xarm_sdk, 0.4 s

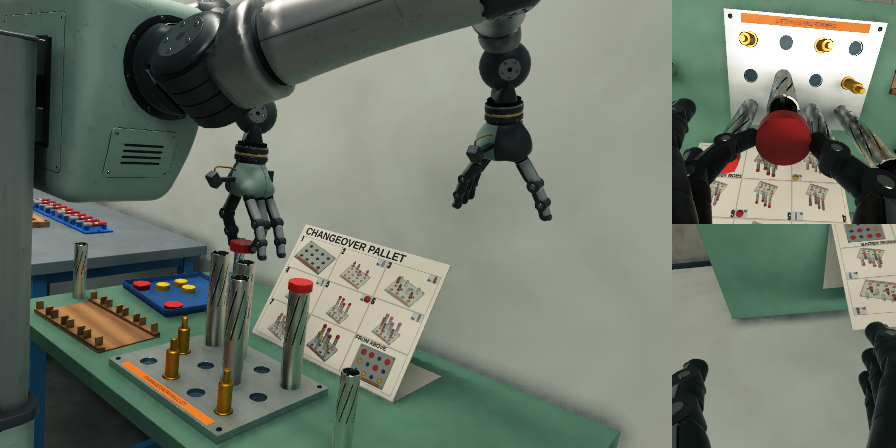R 563 -425 425, 35 0 -94, 1 100 0, 126, tips 0 -75 145, 23 74 147, 0 74 147, -23 74 147. L 312 -54 294, 0 1 -100, 0 100 1, 39, tips 0 29 144, 23 -78 145, 0 -28 146, -23 -78 145. Base. Camera -347 -810 524, 76 62 -18, 65 -75 12
right.set_servo_cartesian([563.0, -424.9, 425.4, 179.8, 20.4, 179.6])
right.set_gripper_position(850)
right.move_thumb(0.0, -75.3, 145.1)
right.move_index(23.0, 73.7, 146.7)
right.move_middle(0.0, 73.7, 146.7)
right.move_ring(-23.0, 73.7, 146.7)
left.set_servo_cartesian([312.1, -53.7, 293.7, 179.7, 0.1, 179.8])
left.set_gripper_position(261)
left.move_thumb(0.0, 28.8, 144.3)
left.move_index(23.0, -78.0, 144.7)
left.move_middle(0.0, -27.7, 145.9)
left.move_ring(-23.0, -77.7, 145.4)
base.move(0.0, 0.0, 0.0)

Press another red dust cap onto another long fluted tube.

right.set_servo_cartesian([562.7, -426.0, 425.1, 179.8, 20.4, 179.6])
right.move_index(23.0, 73.6, 146.8)
right.move_middle(0.0, 73.6, 146.8)
left.set_servo_cartesian([312.2, -54.3, 255.8, 180.8, -0.1, 179.4])
left.set_gripper_position(163)
left.move_thumb(0.0, -1.7, 132.6)
left.move_index(23.0, -77.6, 144.8)
left.move_middle(0.0, 16.5, 124.0)
left.move_ring(-23.0, -77.3, 145.5)
